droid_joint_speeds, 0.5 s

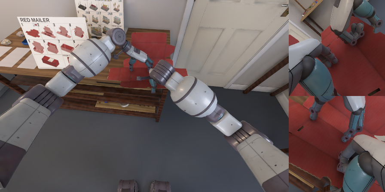R joints 62 28 -49 116 16 -92 54, 665 -39 770, -3 1 -100, 100 1 -3, 6, tips 24 23 133, 29 44 90, 8 54 92. L joints 80 29 -50 85 80 -73 -53, 781 45 802, 12 -2 -99, 0 100 -2, 100, tips 21 3 153, 30 -118 155, 6 -118 154. Torso joints 407. Base. Camera 213 2 1344, 54 2 -84, 3 -100 0

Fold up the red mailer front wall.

[-0.06, -0.01, 0.13, 0.13, -0.26, 0.08, 0.27, 0.96, 0.000, 0.000, 0.000, 0.000, 0.000, 0.000, 0.000, 0.000, 0.000, 0.00, 0.00, 0.00, -0.01, 0.00, 0.00, 0.00, 0.28, 0.000, 0.000, 0.000, 0.000, 0.000, 0.000, 0.000, 0.000, 0.000, 0.000, 0.000, 0.000, 0.000]
